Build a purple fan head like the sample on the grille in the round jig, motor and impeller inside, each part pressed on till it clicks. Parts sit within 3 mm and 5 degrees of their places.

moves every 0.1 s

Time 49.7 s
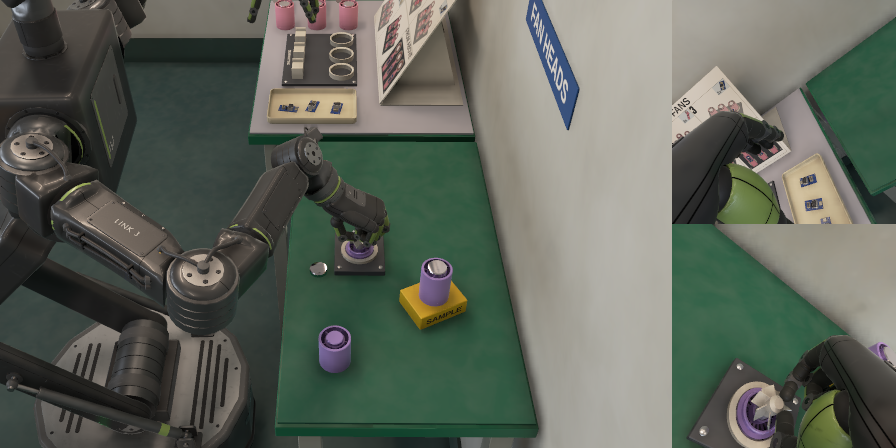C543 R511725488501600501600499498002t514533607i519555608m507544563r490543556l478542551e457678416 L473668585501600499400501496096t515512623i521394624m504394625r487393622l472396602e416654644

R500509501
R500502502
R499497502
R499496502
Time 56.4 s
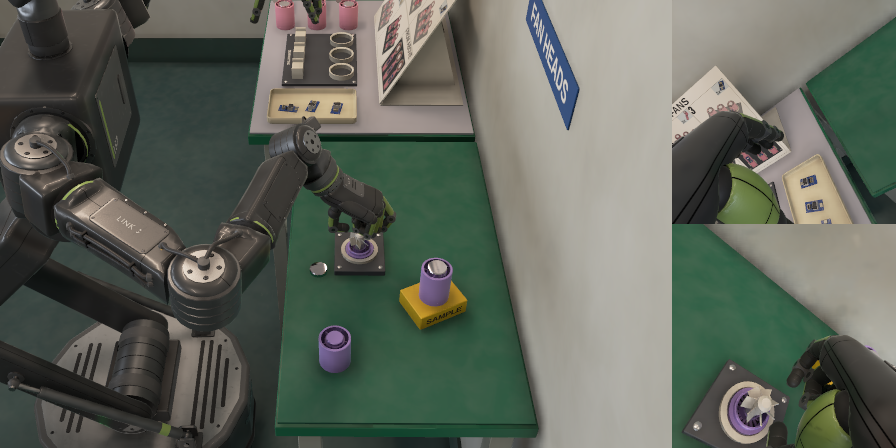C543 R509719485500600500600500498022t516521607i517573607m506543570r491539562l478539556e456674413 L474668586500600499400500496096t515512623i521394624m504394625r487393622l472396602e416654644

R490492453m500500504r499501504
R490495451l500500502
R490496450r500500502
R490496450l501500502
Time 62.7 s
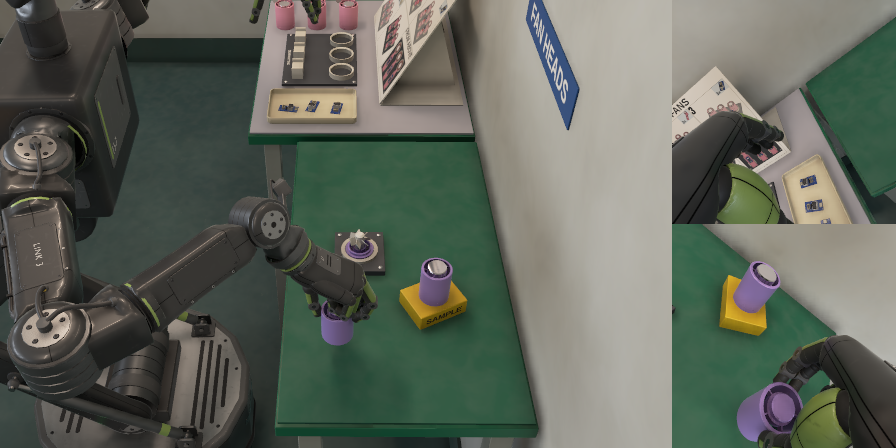C543 R501712440500600500600500498042t515517624i523573625m505574625r490540560l479539554e420669386 L474668585501600499400501496096t515512623i521394624m504394625r487393622l472396602e416654644

R509486544e538498516
R510489547t502535490r500501498l500501498
R509490548
R509489548
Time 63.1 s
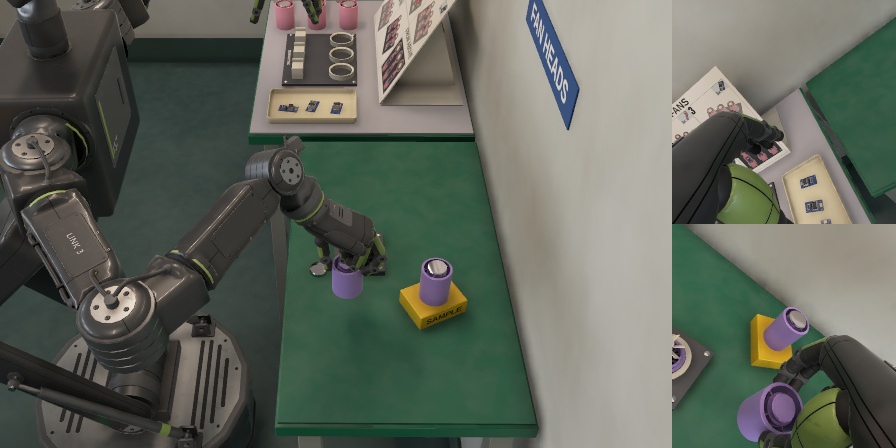C543 R505708460500600500600500498042t514517624i523573625m505574625r490541558l479540552e437668394 L474668585500600499400500496096t515512623i521394624m504394625r487393622l472396602e416654644

R509489547r499501499l500501499
R509489547
R508490546
R508491545500500500500r500501499l500501499
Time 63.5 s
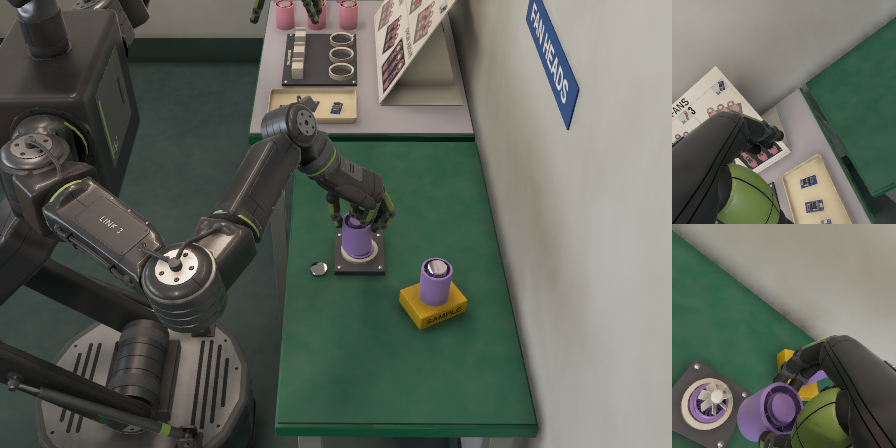C543 R509704481500600500600500498042t514517624i523573625m505574625r490541557l478541551e453667408 L474668585500600499400500496096t515512623i521394624m504394625r487393622l472396602e416654644

R507494539
R504503525
R501511512
R500510503
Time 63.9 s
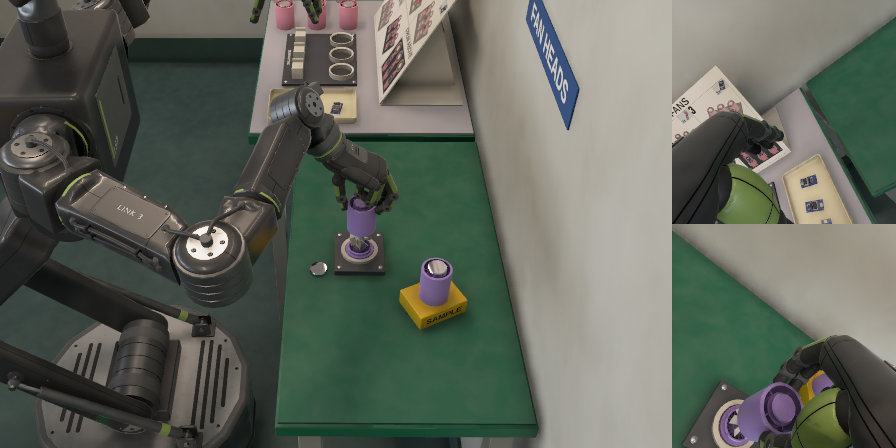C543 R510706491499600499600501498042t514517624i523573625m505574625r490542556l478542551e460668418 L474668586500600499400500496096t515512623i521394624m504394625r487393622l472396602e416654644

hold
hold
hold
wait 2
R498499498
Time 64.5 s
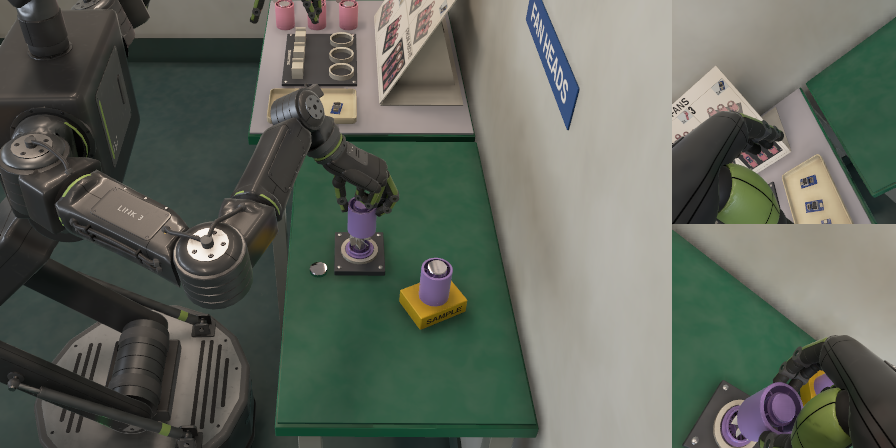C543 R511706491500600500600500498042t514517624i523573625m505574625r490542556l478542551e460668418 L474668585500600499400500496096t515512623i521394624m504394625r487393622l472396602e416654644

R498499497
hold
hold
hold
R499506500501500500500
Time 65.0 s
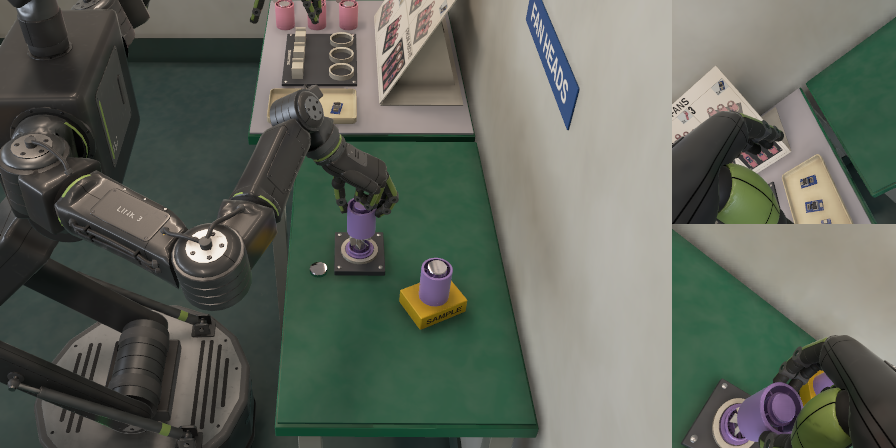C543 R510706490500600500600500498042t514517624i523573625m505574625r490542556l478542551e460668418 L474668585500600499400500496096t515512623i521394624m504394625r487393622l472396602e416654644

R498512500
R498514499501500501500
R499512499
R499511499
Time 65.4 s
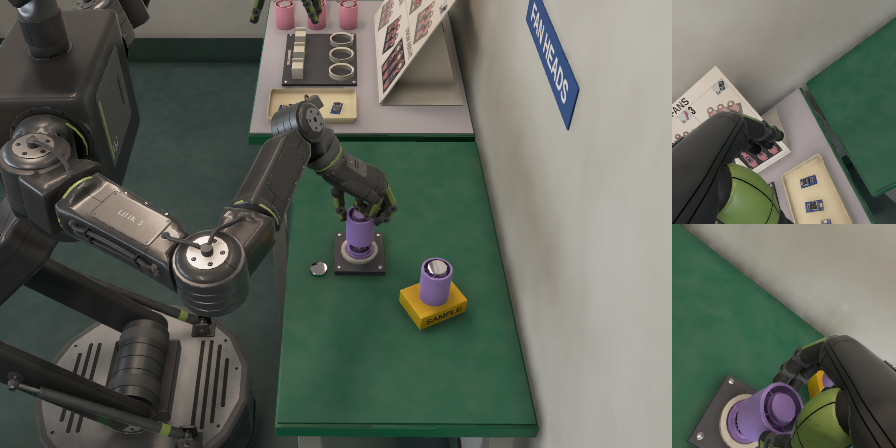C543 R510712490499600501600501498042t514517624i523573625m505574625r490542556l478542551e459671417 L474668585500600499400500496096t515512623i521394624m504394625r487393622l472396602e416654644

R499510499
R499510499
R499509499
R499505500
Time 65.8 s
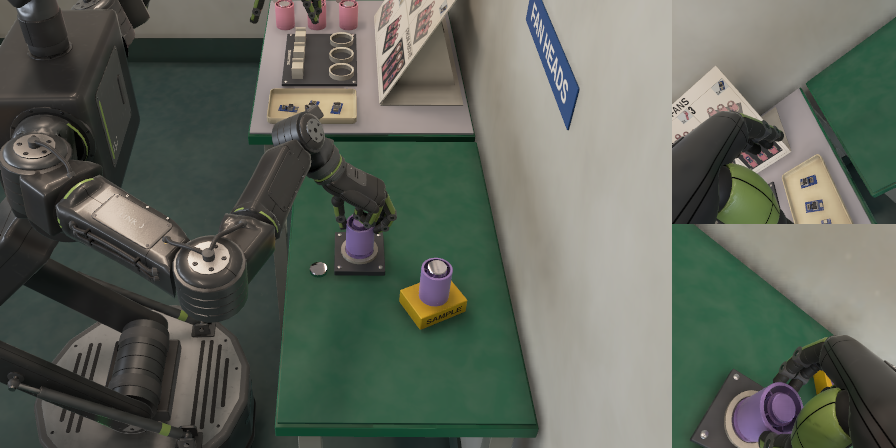C543 R510717490499600501600501498042t514517624i524573625m505574625r490542556l478542551e459673417 L474668585500600499400500496096t515512623i521394624m504394625r487393622l472396602e416654644

hold
hold
hold
R499504499t506546482i498476493m500478492r500501500
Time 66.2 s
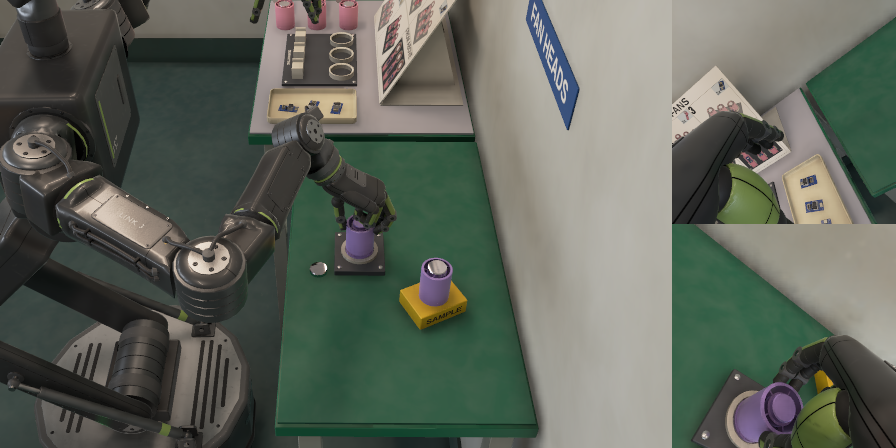C543 R510717490499600501600501498042t514517624i524573625m505574625r490542556l478542551e459674417 L474668585500600499400500496096t515512623i521394624m504394625r487393622l472396602e416654644

R499507499t506549480i497475492m500476491
R499510498
R499512498i497474492
R499515498
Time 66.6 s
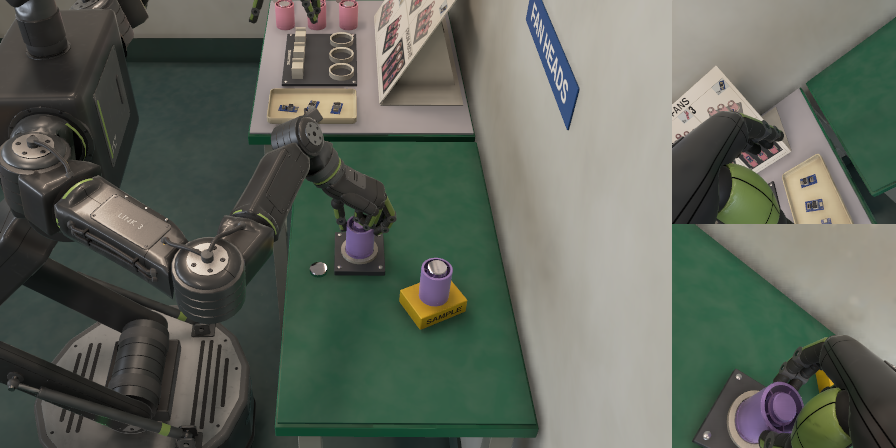C543 R510718491500600502600500498041t515517624i524573625m506574625r490543556l478542551e459674417 L473668586501600499400501496096t515512623i521394624m504394625r487393622l472396602e416654644

R499517498
R499520498
R499520498
R499520498
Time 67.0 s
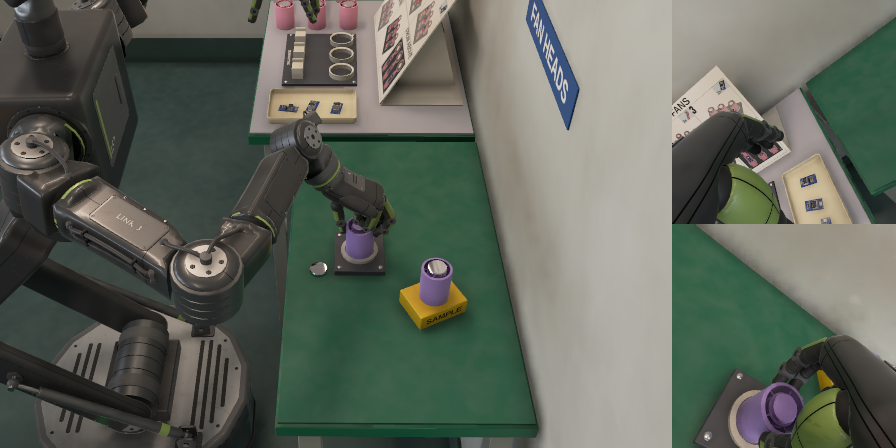C543 R510719490501600502600499498041t514517624i524572625m506573624r490543556l478542551e459675417 L473668585501600499400501496096t515512623i521394624m504394625r487393622l472396602e416654644

R499520498499500502500
hold
hold
R499513498
R499507498
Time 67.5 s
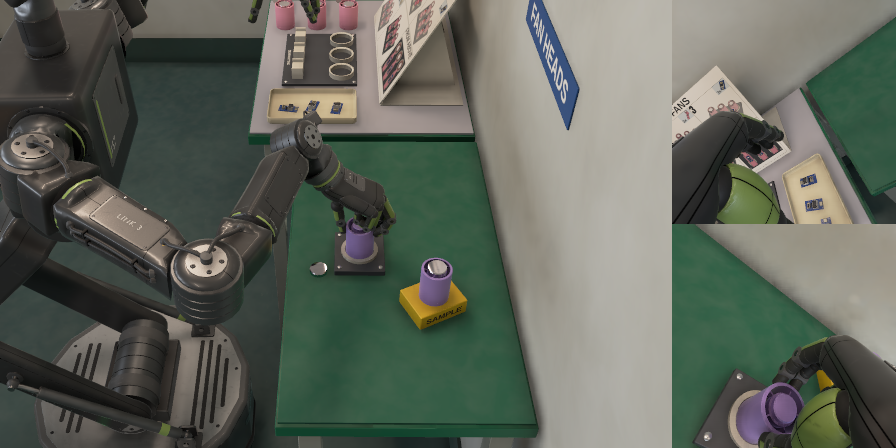C543 R510719490500600502600500498041t514516624i524571625m506573624r490543556l478542551e459675417 L473668586501600499400501496096t515512623i521394624m504394625r487393622l472396602e416654644

R499501498
R498497499
R498496499
hold
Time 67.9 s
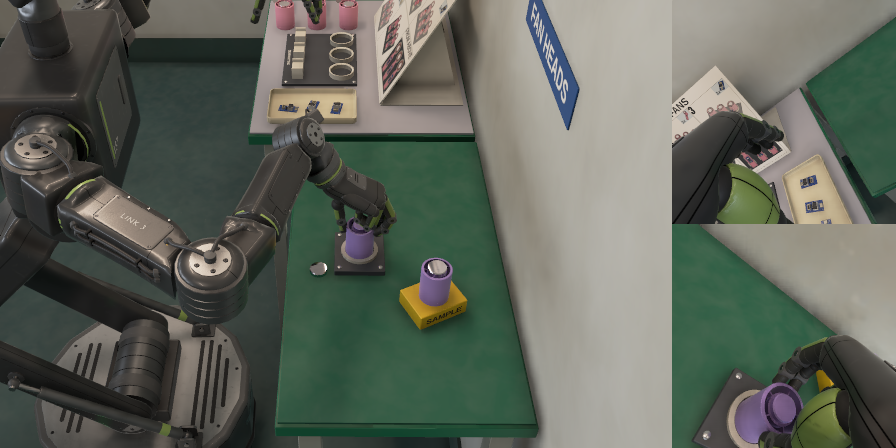C543 R510718490499600501600501498041t514517624i524572625m506573625r490543556l478542551e459674417 L474668585500600499400500496096t515512623i521394624m504394625r487393622l472396602e416654644

hold
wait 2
R499499499
hold
R499498499
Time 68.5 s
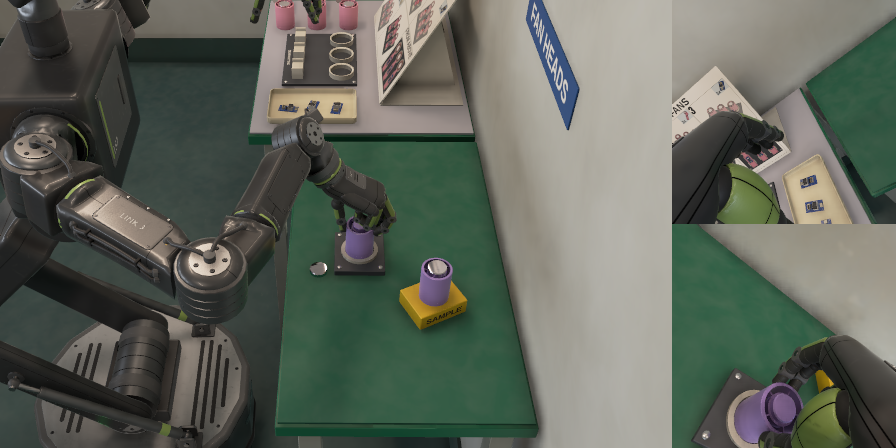C543 R510718490499600501600501498041t514517624i524572625m506574625r490543556l478542551e459674417 L474668585500600499400500496096t515512623i521394624m504394625r487393622l472396602e416654644

R499497499
hold
hold
hold
R499501499t503527494i498487497m499487496
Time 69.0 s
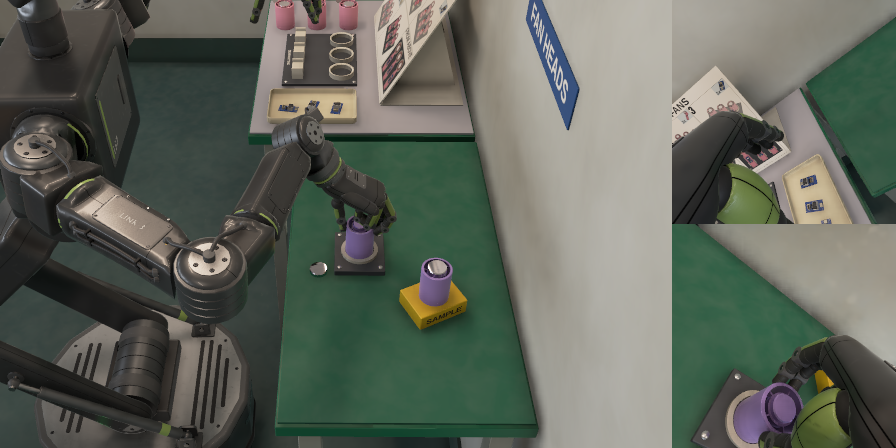C543 R510718490499600501600501498041t514517624i524572625m506574625r490543556l478542551e459674417 L474668585500600499400500496096t515512623i521394624m504394625r487393622l472396602e416654644

R499503499t499500500i500499500m500499500
Rt500498500i500502500m500502500
R498499499t500497499i500504500m500504500
R498490500t500491499i500511500m500511500r500499502l500499501
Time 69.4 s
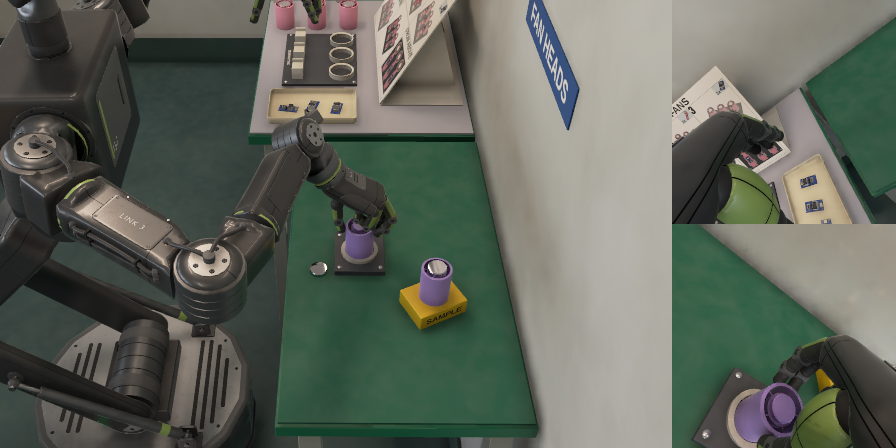C543 R510718490499600501600501498048t514513624i524575625m506577625r490543556l478542551e459674417 L474668585500600499400500496096t515512623i521394624m504394625r487393622l472396602e416654644

R499480500t501485499i500520500m500519500r500497503l501497503
R500477500t501490500i500514500m500512500r500498506l500499504
R500480499t500496500i500506500m500505500r500499504l500499503
R499488499t500502501r500500503l501499506
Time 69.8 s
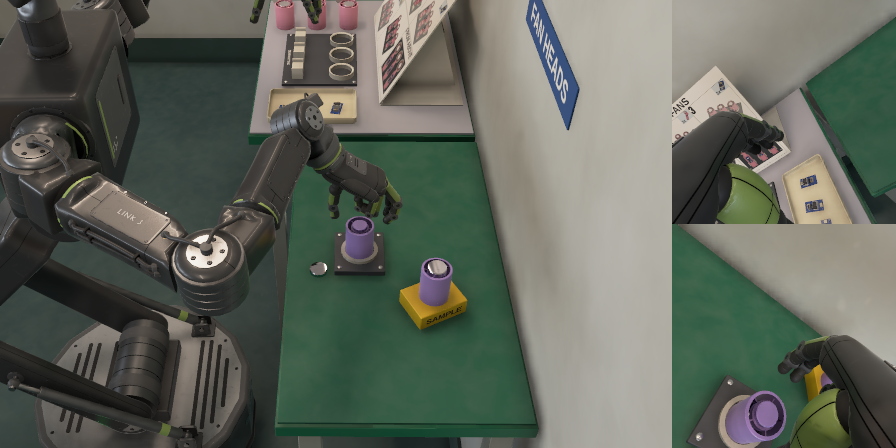C543 R510710490499600501600501498073t515502624i524591625m506590625r490540561l478540555e459670417 L474668585500600499400500496096t515512623i521394624m504394625r487393622l472396602e416654644

Rr500500502
Rr500500502
Rr500500502
Rr500500502
Rt500498500i498502500m500494499
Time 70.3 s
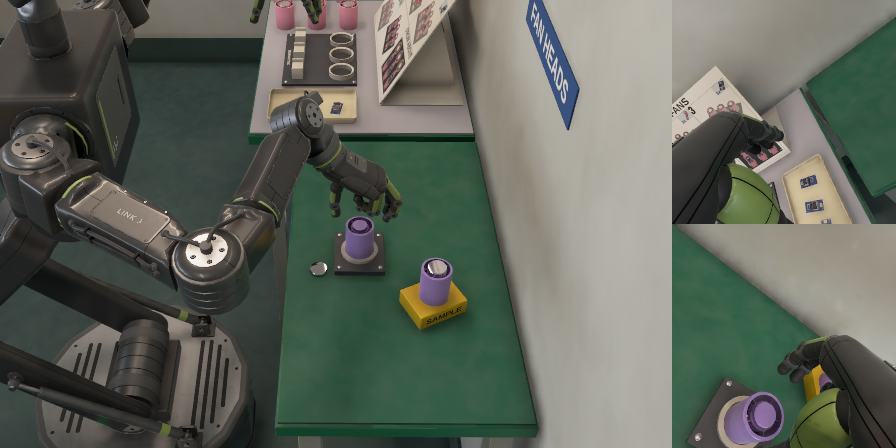C543 R510709490499600501600501498071t515504625i524590625m506590625r490540564l479539559e459670417 L474668585500600499400500496096t515512623i521394624m504394625r487393622l472396602e416654644

Rt500494500i496508500m499474490
Rt500488499i493513499m499460472r500500501
Rt500487498i493513498m500462458
Rt500490498m501479464r500500501
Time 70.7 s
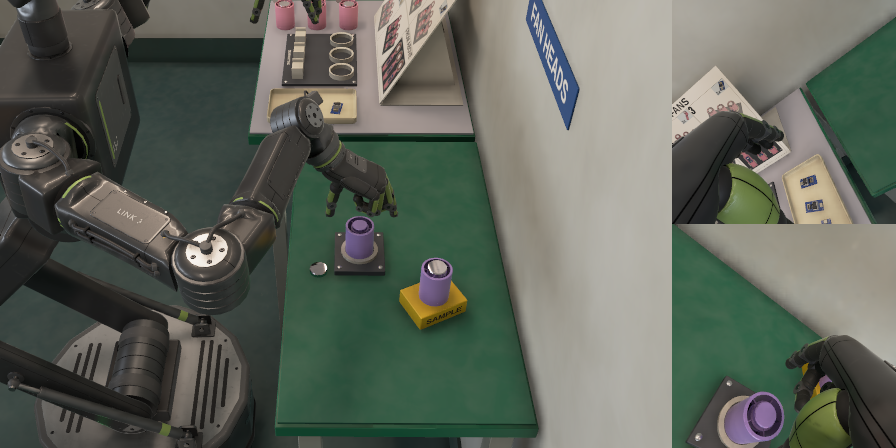C543 R510709490499600501600501498069t515492624i517604624m505547591r490540565l479539559e459670417 L474668585500600499400500496096t515512623i521394624m504394625r487393622l472396602e416654644

Rm501493480
Rm500498493
Rm500500494
hold
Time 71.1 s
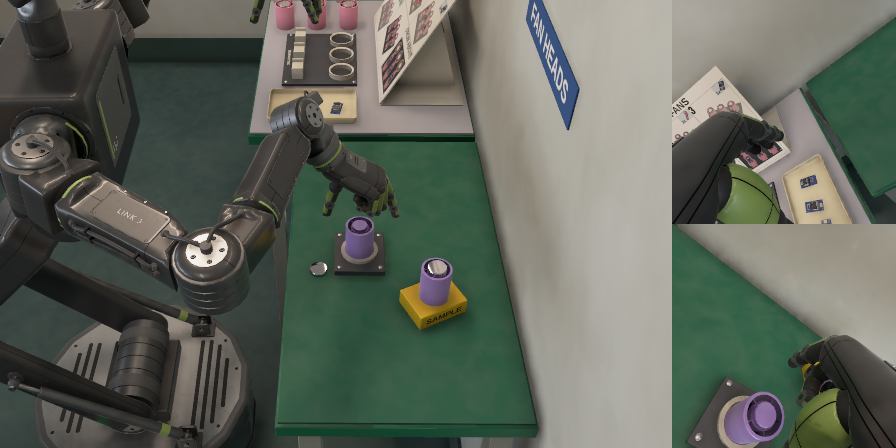C543 R510709490499600501600501498071t515488623i515605624m506544576r490540566l479539559e459670417 L474668585500600499400500496096t515512623i521394624m504394625r487393622l472396602e416654644

hold
hold
R499499499500501500500t500502501i499498501
R496501497500505500500t500516501i499483499
R492504496500509500500t500518498
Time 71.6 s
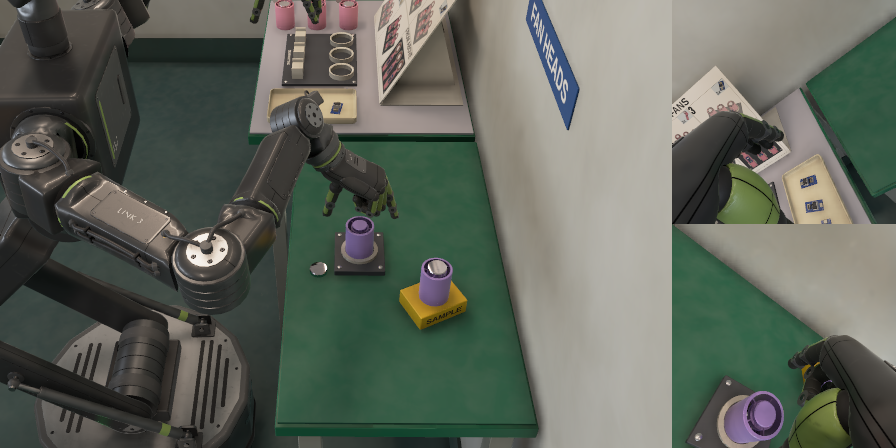C543 R510710490499600501600501495066t515491624i515601625m506544574r490540566l479539559e460670418 L474668585500600499400500496096t515512623i521394624m504394625r487393622l472396602e416654644

R488506494500513500500i500486496
R485507492500516499500t500510491i501487484
R484508491499517499500t501511485i501489485
R484509491499518500500t500506490i500496491
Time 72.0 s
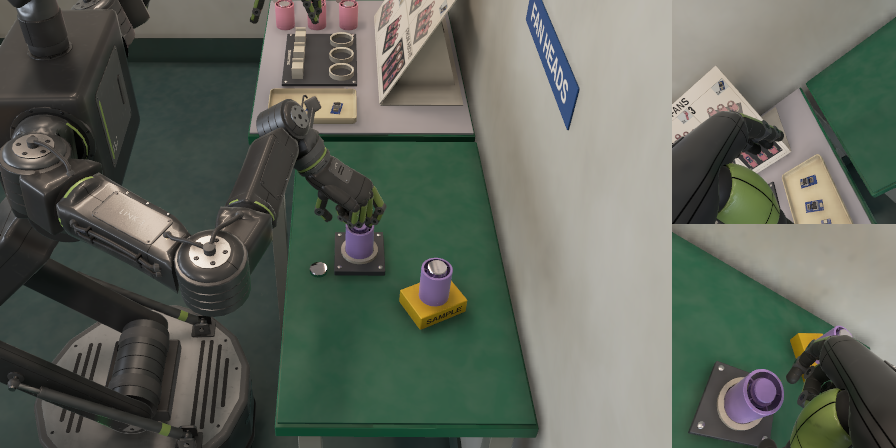C543 R504713487500600501596500473035t515511616i515578611m506544574r490540566l479539559e460672418 L474668585500600499400500496096t515512623i521394624m504394625r487393622l472396602e416654644

R484509492499518501500t500504491i500499496e504498506
R484509492500518500500t499502499i500499499e504491506
R483510492500518500500t501511499i502489497m500500498r500500498l500501498e504491506
R483512491499518500500t500505499i500497499m500500499r499500500l500501500e504494506
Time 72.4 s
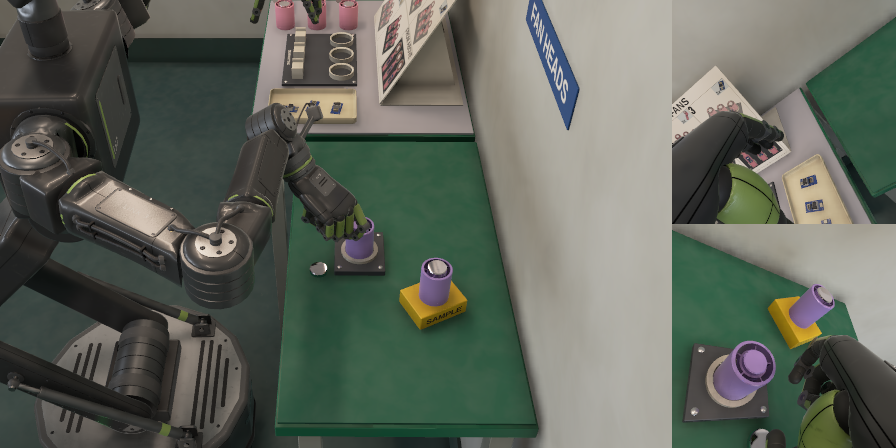C543 R497718484500600501586500448027t515517609i516575608m506544574r490540566l479539559e461670420 L474668585500600499400500496096t515512623i521394624m504394625r487393622l472396602e416655644

R485518491499517500500t502512495i502490496m500500497r500500498l500501498e504495507
R486524492500516500500t500496498i499505500m500500501r500500501l500500501e504496508
R490526495500510501500i499505501e503497505
R496522498500504500500e503497505
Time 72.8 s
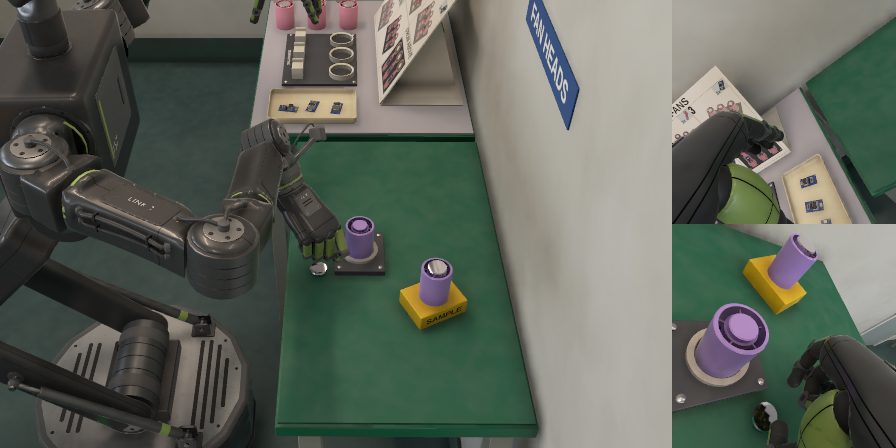C543 R492727481500600500573500431023t516520606i517574607m506544573r490540565l479539559e463668423 L474668585500600499400500496096t515512623i521394624m504394625r487393622l472396602e416654644

R499513499r500500501e502498504
Re501499502
hold
hold
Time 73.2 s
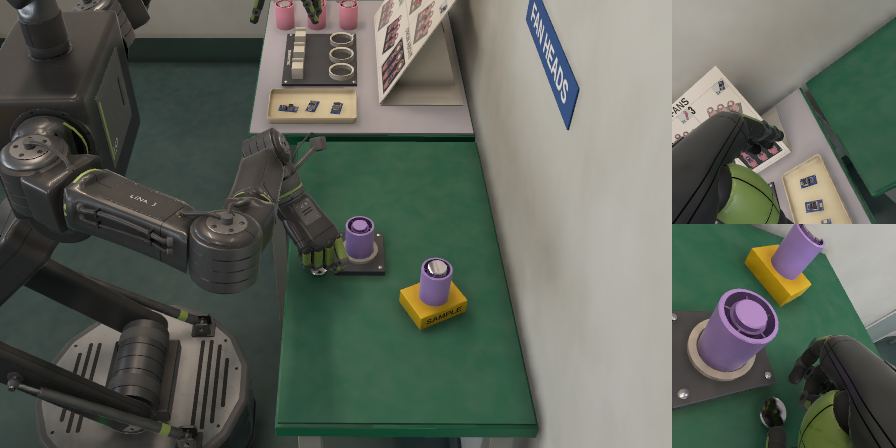C543 R492731480500600500572500430028t516517606i516576607m506544574r490540566l479539559e463667424 L474668585500600499400500496096t515512623i521394624m504394625r487393622l472396602e416655644

R498499499500507501500e503497506
R498500499500515501500e507492513
R498501500500518500500e508491515
R497502499500518500500e506491514 Le500500500
